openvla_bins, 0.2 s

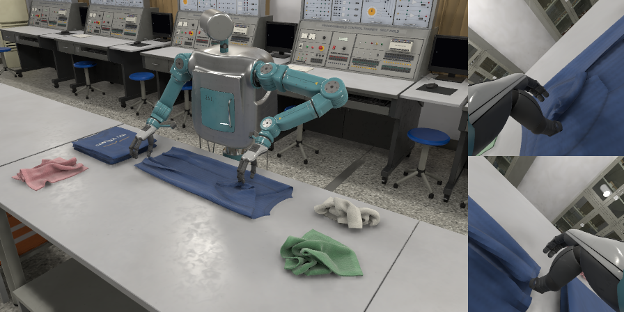R -410 -5 1777, -15 97 21, -57 8 -82, 61, tips 15 8 124, 21 85 125, 4 85 125. L 50 84 1570, -12 96 26, 58 -15 80, 60, tips 15 -10 124, 21 -85 125, 4 -84 126. Base. Camera 1598, 0 -91 -42

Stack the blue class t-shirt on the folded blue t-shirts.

125 116 118 136 130 125 162 128 128 128 128 128 128 128 128 128 120 117 112 131 128 127 160 128 128 128 128 128 128 128 128 128 128 128 128
